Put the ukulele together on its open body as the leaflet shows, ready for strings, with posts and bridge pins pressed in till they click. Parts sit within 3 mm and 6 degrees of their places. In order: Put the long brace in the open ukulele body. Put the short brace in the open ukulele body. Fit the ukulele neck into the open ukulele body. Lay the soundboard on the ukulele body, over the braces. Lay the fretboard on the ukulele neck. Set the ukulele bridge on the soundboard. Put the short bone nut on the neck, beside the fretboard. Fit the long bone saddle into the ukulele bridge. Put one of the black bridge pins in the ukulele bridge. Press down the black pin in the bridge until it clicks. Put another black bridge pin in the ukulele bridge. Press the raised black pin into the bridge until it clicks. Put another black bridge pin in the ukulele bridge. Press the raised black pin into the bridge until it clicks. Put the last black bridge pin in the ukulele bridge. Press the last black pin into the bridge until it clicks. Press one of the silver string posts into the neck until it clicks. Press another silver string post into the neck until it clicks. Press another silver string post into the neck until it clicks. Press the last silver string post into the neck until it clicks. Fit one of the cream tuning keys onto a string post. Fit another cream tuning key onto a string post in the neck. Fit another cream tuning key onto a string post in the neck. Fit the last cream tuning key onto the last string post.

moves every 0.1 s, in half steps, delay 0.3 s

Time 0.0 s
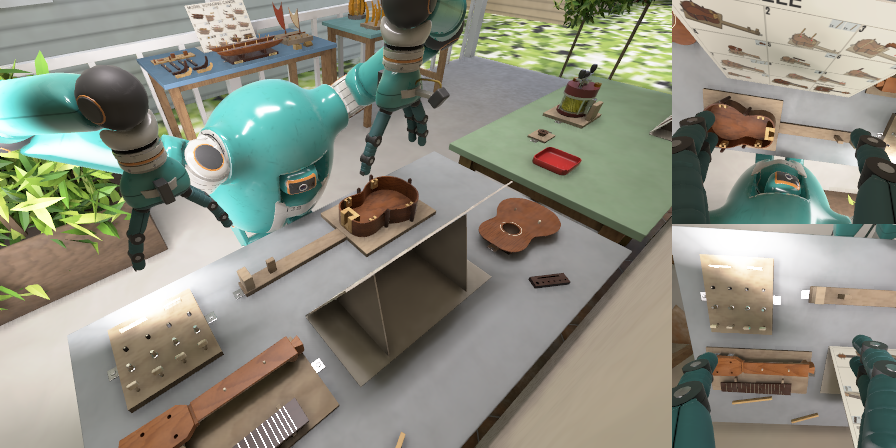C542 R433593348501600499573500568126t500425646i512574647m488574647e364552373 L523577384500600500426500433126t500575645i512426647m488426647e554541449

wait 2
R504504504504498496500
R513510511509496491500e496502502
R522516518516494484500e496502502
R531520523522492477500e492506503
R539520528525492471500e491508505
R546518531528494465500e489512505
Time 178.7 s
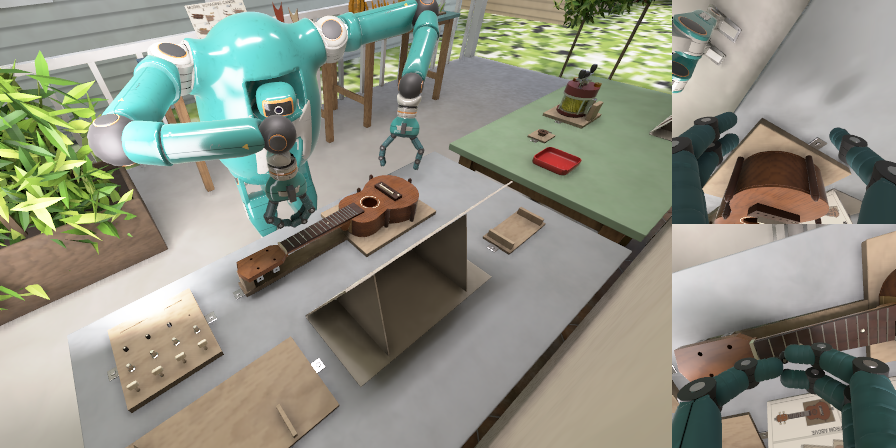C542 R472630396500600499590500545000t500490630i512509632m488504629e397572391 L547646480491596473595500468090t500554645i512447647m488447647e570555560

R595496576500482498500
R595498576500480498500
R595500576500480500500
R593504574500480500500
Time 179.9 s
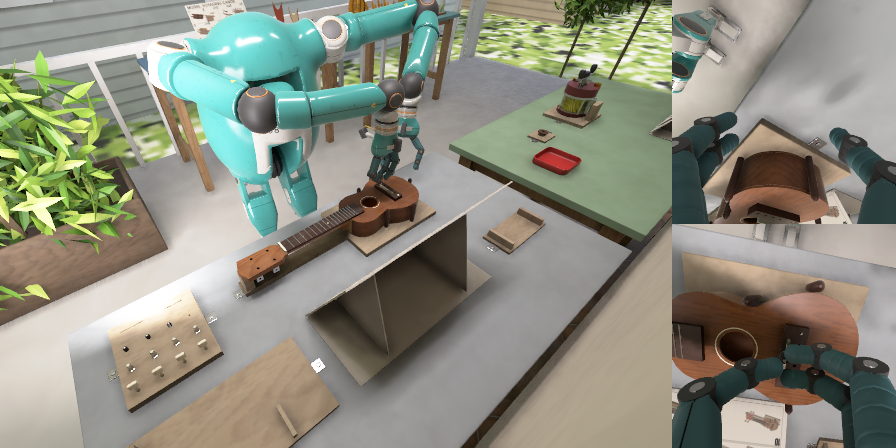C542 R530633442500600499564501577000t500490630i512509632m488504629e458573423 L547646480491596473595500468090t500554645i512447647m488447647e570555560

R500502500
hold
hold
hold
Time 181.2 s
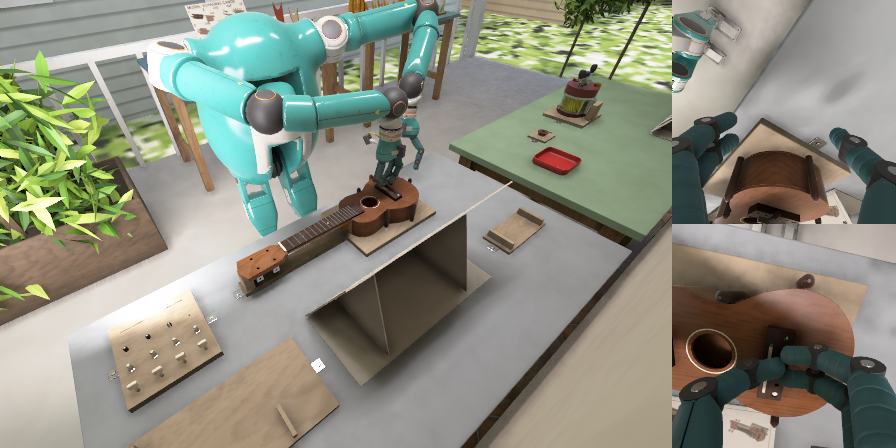C542 R532638444501600499563500578000t500492629i512505629m488504629e460576426 L547645480491596472595500468090t500554645i512447647m488447647e570555560

hold
Rt500502499i500498500
R500498500500498500500i500499500
R506490501500494500500t500499499i500502500m500502500
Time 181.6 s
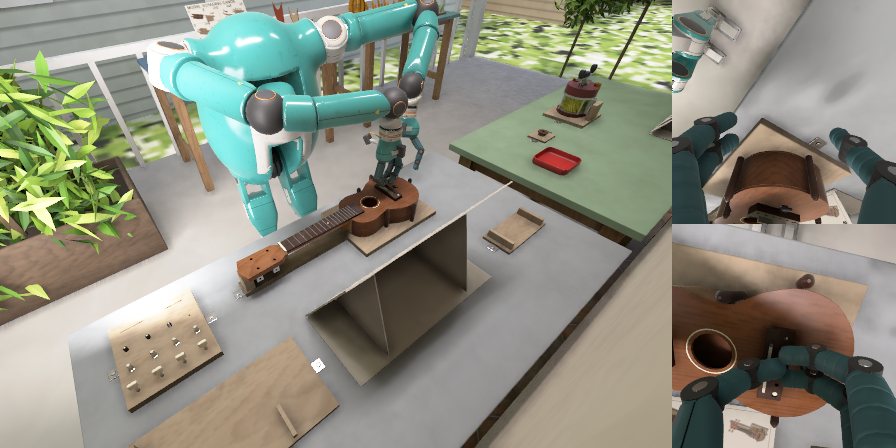C542 R532638444501600499563500578000t500493629i512504629m488503630e460576426 L547645480491596472595500468090t500554645i512447647m488447647e570555560

R513484507500488500500t500494501i500508501m500508501
R525488511500478500500t500492501i500510501m500511501
R534494512500472500500t500493501i500509501
R529498511500476500500
R519498508500482500500i500502500
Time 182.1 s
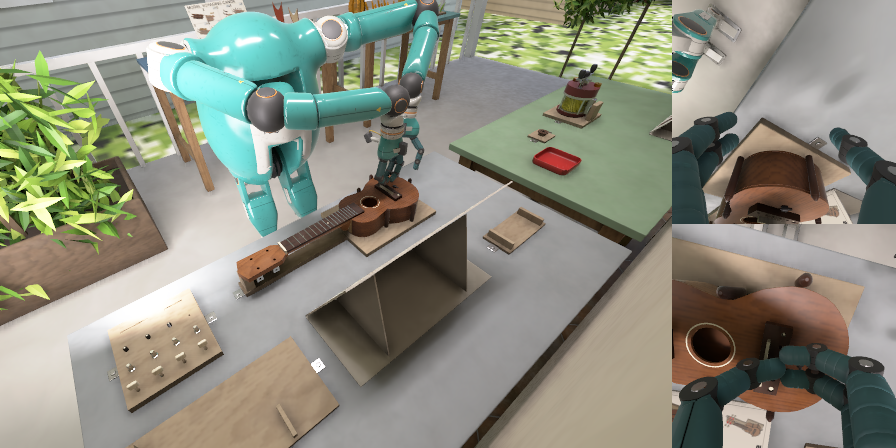C542 R534636444501600499559500580000t500491628i512506630m488505630e461575428 L547645480491596472595500468090t500554645i512447647m488447647e570555560

R509500505
hold
hold
R500502500
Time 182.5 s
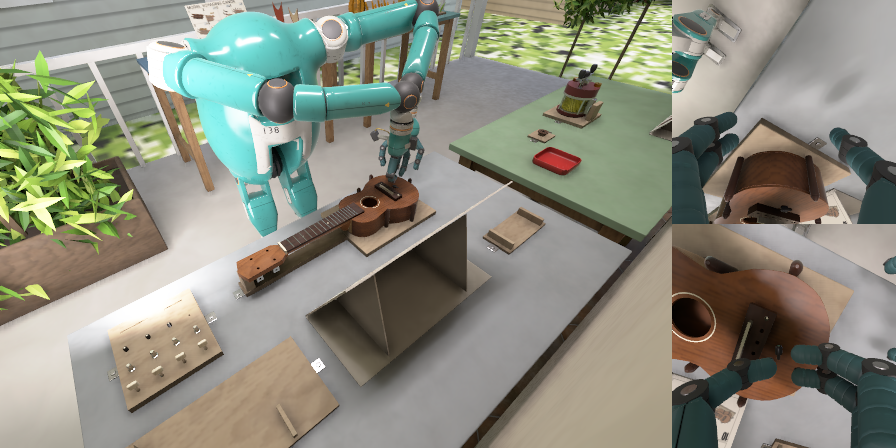C542 R540635447500600500544500590012t500485629i512514631m488514631e466573436 L547645480491596472595500468090t500554645i512447647m488447647e570555560

R502512500500508500500
R502522502500514500500
R502524504500514500500
R502520500500510500500
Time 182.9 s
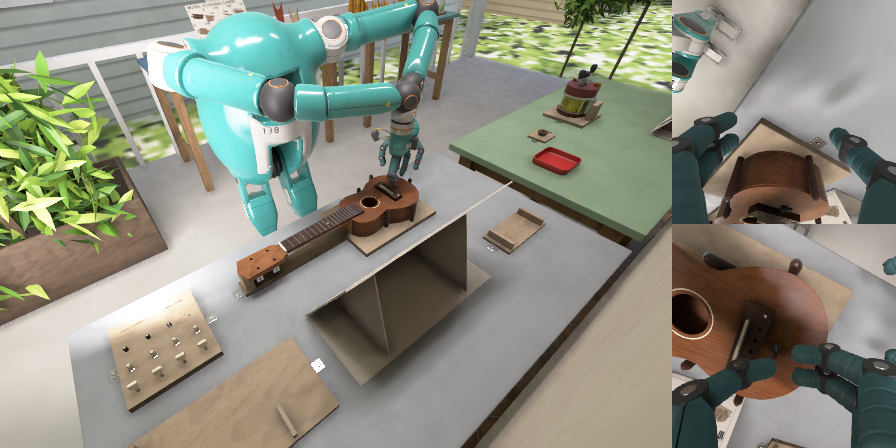C542 R540636447501600500544500590013t500485629i512514631m488514631e466573436 L547645480491596472595500468090t500554645i512447647m488447647e570555560

R502514500
R500510500
R500506500
R500502500
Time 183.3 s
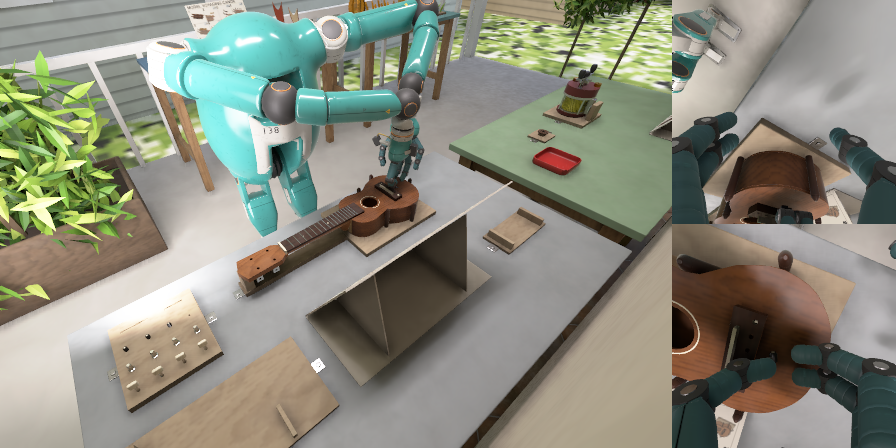C542 R541640447500600500552500585013t500485629i512514631m488514631e466576438 L547645480491596472595500468090t500554645i512447647m488447647e570555560

R502500504
R505500507
R505500509
R505500507
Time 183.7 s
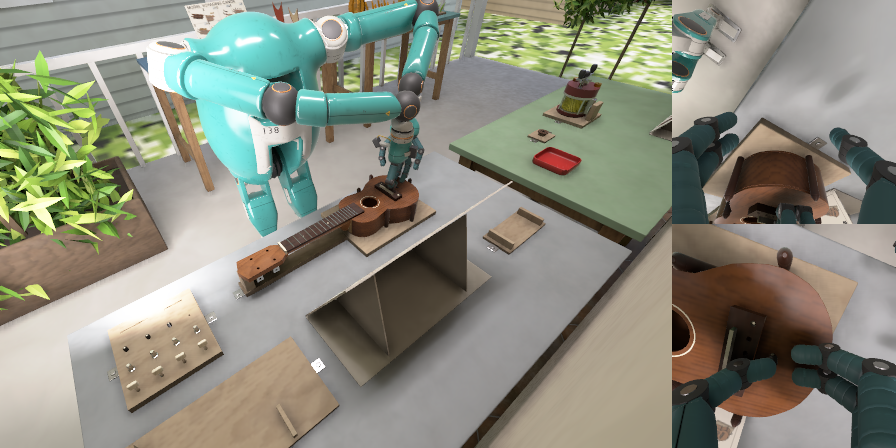C542 R541641447500600500552500585013t500485629i512514631m488514631e466577439 L547645480491596472595500468090t500554645i512447647m488447647e570555560

R505500507
R505500509
R505500509
R505500507
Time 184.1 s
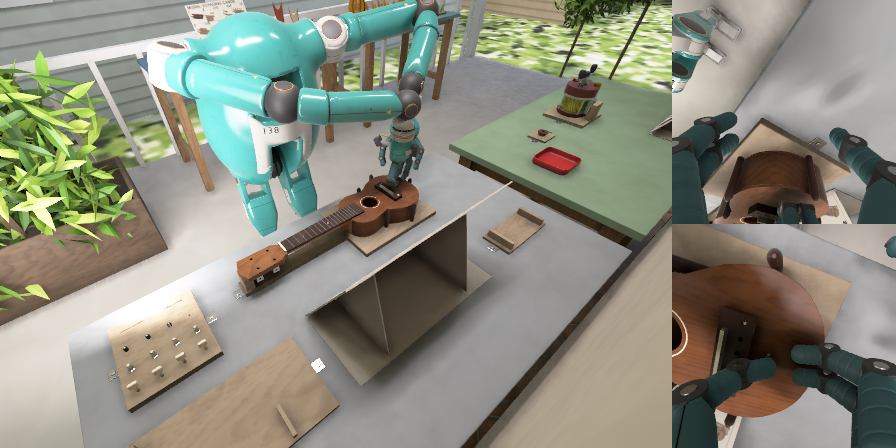C542 R542641449500600500552500585013t500485629i512514631m488514631e467577441 L547645480491596472595500468090t500554645i512447647m488447647e570555560

R505500507
R505500507
hold
hold
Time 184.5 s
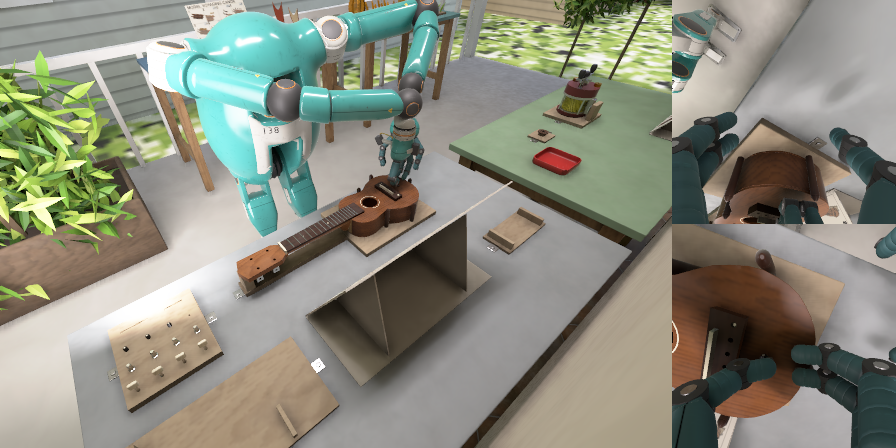C542 R543641451500600500552500585013t500485629i512514631m488514631e468576443 L547645480491596472595500468090t500554645i512447647m488447647e570555560

R500496500
R500490498
R497484494
R493480491
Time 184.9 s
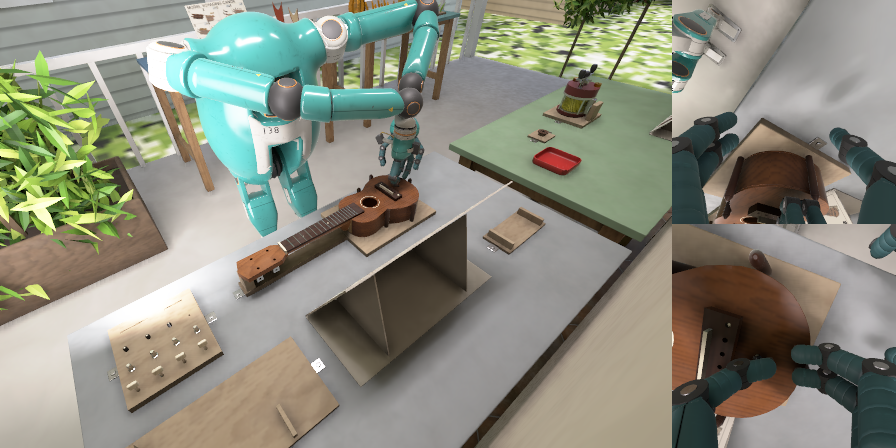C542 R543641452500600500552500585013t500485629i512514631m488514631e469576445 L547645480491596472595500468090t500554645i512447647m488447647e570555560

R493482491
R495486493
R498492496
R500496498
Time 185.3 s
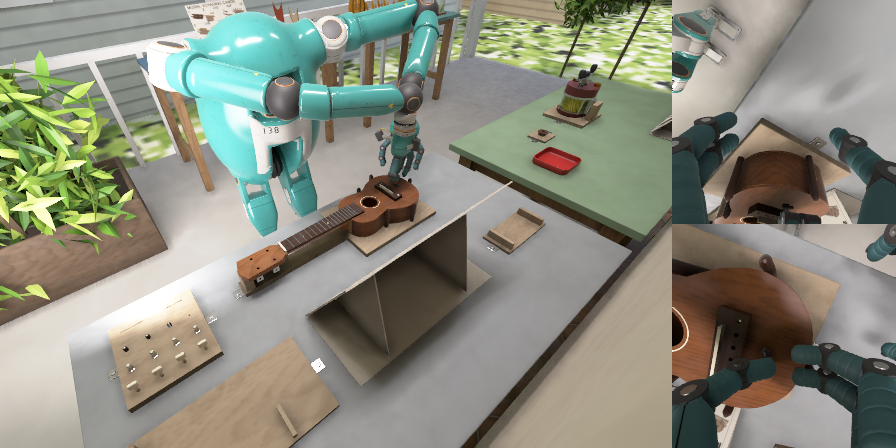C542 R542638450501600500552500585013t500485629i512514631m488514631e468575442 L547645480491596472595500468090t500554645i512447647m488447647e570555560

hold
R500500500
R500502500
R498512498500498500500
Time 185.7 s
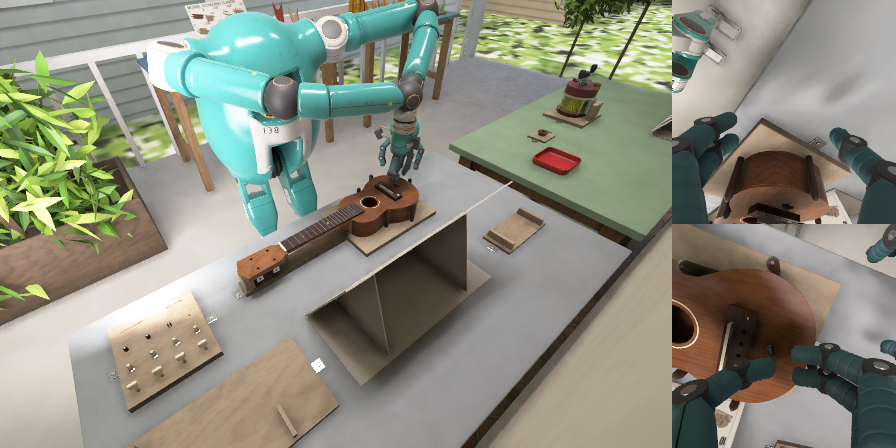C542 R542636449501600500552500585013t500485629i512514631m488514631e468574440 L547645480491596472595500468090t500554645i512447647m488447647e570555560

R496520496500496500500
R497520494500496500500
R498516496500496500500
R498514500
R500510500e500498498
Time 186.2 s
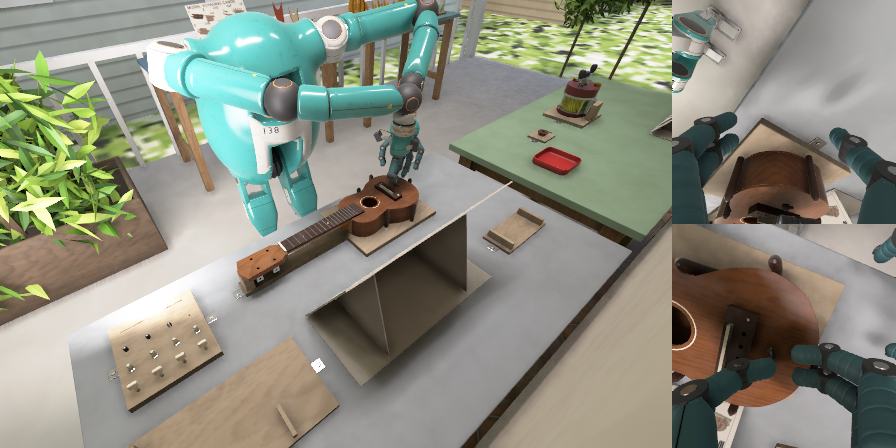C542 R542638449500600500551500586013t500485629i512514631m488514631e467575440 L547645480491596472595500468090t500554645i512447647m488447647e570555560

Re500496500
hold
R502502504
R505502507
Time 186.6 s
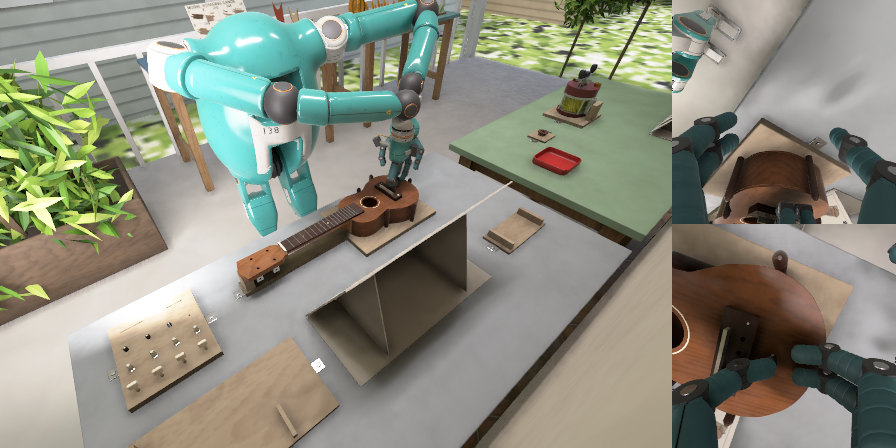C542 R541642449500600500549500587013t500485629i512514631m488514631e467576440 L547645480491596472595500468090t500554645i512447647m488447647e570555560

R505500509
R505500509
R505500509
R505502509
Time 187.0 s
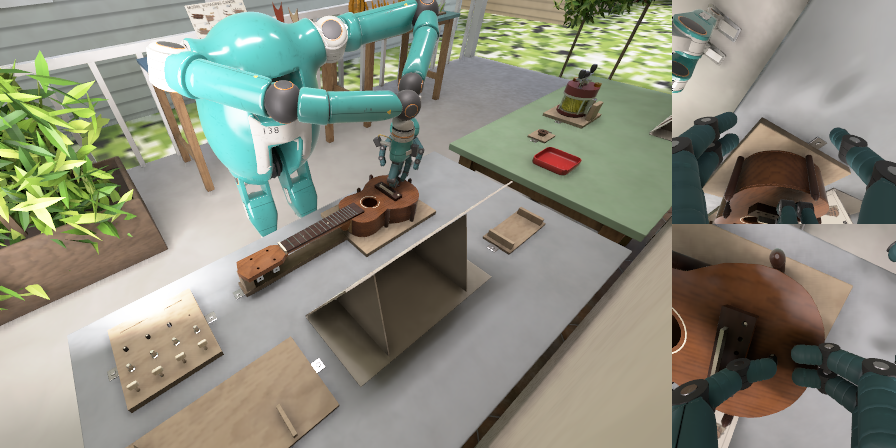C542 R542642449500600500549500587012t500485629i512514631m488514631e468576441 L547645480491596472595500468090t500554645i512447647m488447647e570555560

R505502509t500499501
R505500507
R502500504
hold
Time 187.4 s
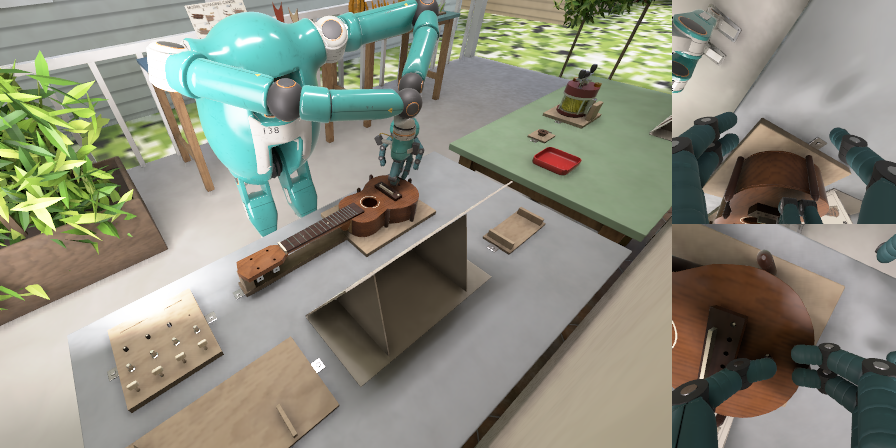C542 R543642451500600500549500587012t500485629i512514631m488514631e469576444 L547645480491596472595500468090t500554645i512447647m488447647e570555560

R500494498
R500486496
R497480494
R495480491
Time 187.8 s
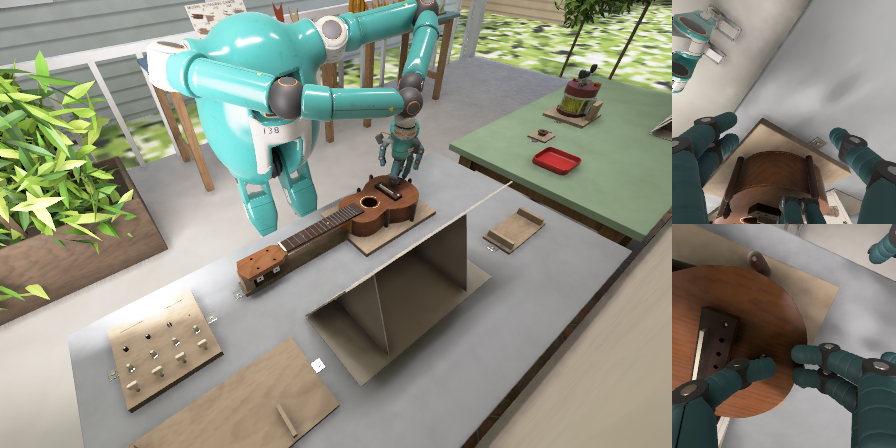C542 R543641452500600500549500587013t500484630i512514631m488514631e469576445 L547645480491596472595500468090t500554645i512447647m488447647e570555560

R495488493
R498496498
hold
hold
